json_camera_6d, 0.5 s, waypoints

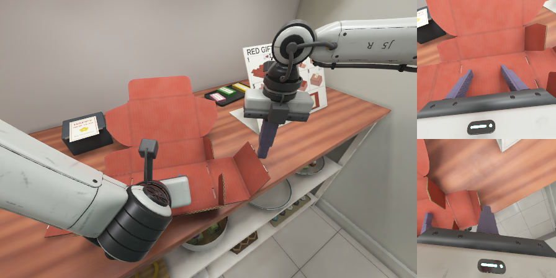R 143 35 455, 1 76 64, 99 9 -11, 0. L -122 114 447, -16 9 98, 97 -14 17, 84. Base. Camera 394, 0 -77 -64
{"right": {"position": [0.143, 0.035, 0.455], "rotation": [0.141, -0.639, 0.756, 0.990, 0.086, -0.111], "gripper": 0.000}, "left": {"position": [-0.122, 0.114, 0.447], "rotation": [-0.156, -0.986, 0.061, 0.975, -0.144, 0.171], "gripper": 0.084}, "base": [0.000, 0.000, 0.000]}

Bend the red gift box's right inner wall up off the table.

{"right": {"position": [0.125, 0.017, 0.461], "rotation": [0.413, -0.577, 0.705, 0.910, 0.239, -0.338], "gripper": 0.040}, "left": {"position": [-0.123, 0.125, 0.453], "rotation": [-0.162, -0.982, 0.092, 0.974, -0.145, 0.172], "gripper": 0.084}, "base": [0.000, 0.000, -0.001]}
